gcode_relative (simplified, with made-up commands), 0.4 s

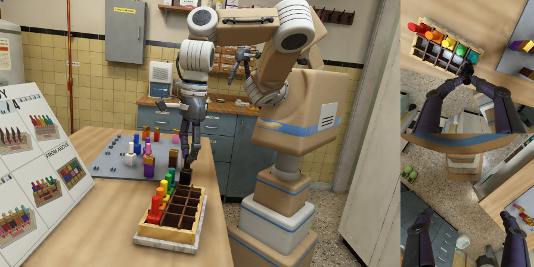R 279 50 1140, 0 0 -100, 0 100 0, 126, tips 0 -74 146, 0 74 147. L -3 639 994, 0 0 -100, 92 -40 0, 10, tips 0 13 146, 0 -13 146. Base. Camera -418 1071 1223, 64 -72 -27, -73 -68 10

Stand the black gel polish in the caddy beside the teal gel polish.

T2 G91 G1 X0.1 Y0.3 Z-8.2 A0.6 B0.4 C1.8 S0.0
